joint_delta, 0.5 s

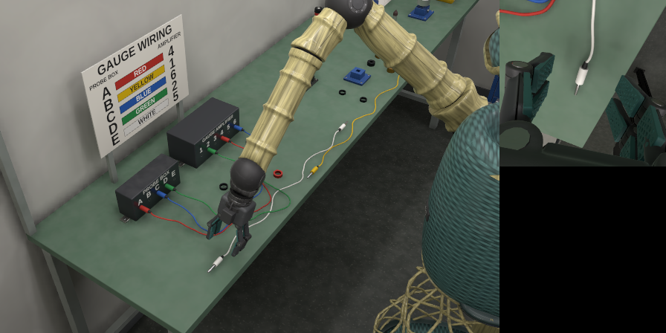R joints 133 2 39 105 -59 -33 7, 716 119 79, 24 13 -96, -90 40 -17, 72. Torso joints 589. Base. Camera 454 1111 1226, 15 -74 -65, -98 -19 0

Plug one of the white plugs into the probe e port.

R398490537377601318379458 B500500500
